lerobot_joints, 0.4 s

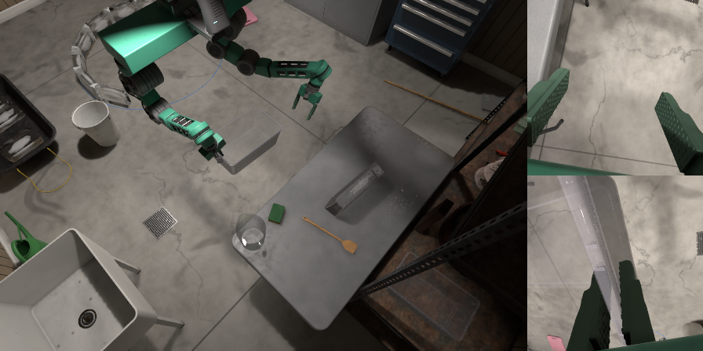R joints -2 -51 79 90 86 -162 80, 332 -175 1030, 0 21 -98, 0 -98 -21, 11. L joints 25 -30 81 53 91 -154 141, 398 317 978, -2 -44 -90, -100 -1 3, 90. Torso joints 524. Base. Camera 1016 -527 2233, -35 31 -88, 70 71 -2
{"right_j1.pos": -1.8, "right_j2.pos": -51.2, "right_j3.pos": 79.4, "right_j4.pos": 90.5, "right_j5.pos": 85.9, "right_j6.pos": -161.7, "right_j7.pos": 80.5, "right_grip.pos": 11, "left_j1.pos": 24.9, "left_j2.pos": -29.6, "left_j3.pos": 81.4, "left_j4.pos": 53.2, "left_j5.pos": 91.1, "left_j6.pos": -154.5, "left_j7.pos": 140.8, "left_grip.pos": 87, "t1.pos": 523.6, "forward.pos": 0.0, "left.pos": 0.0, "turn_left.pos": 0.0}

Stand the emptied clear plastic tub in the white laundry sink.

{"right_j1.pos": -1.6, "right_j2.pos": -51.0, "right_j3.pos": 79.4, "right_j4.pos": 90.2, "right_j5.pos": 86.2, "right_j6.pos": -161.5, "right_j7.pos": 80.3, "right_grip.pos": 0, "left_j1.pos": 25.0, "left_j2.pos": -29.2, "left_j3.pos": 81.3, "left_j4.pos": 53.0, "left_j5.pos": 91.1, "left_j6.pos": -154.5, "left_j7.pos": 140.8, "left_grip.pos": 87, "t1.pos": 523.6, "forward.pos": -62.0, "left.pos": -54.4, "turn_left.pos": 0.0}
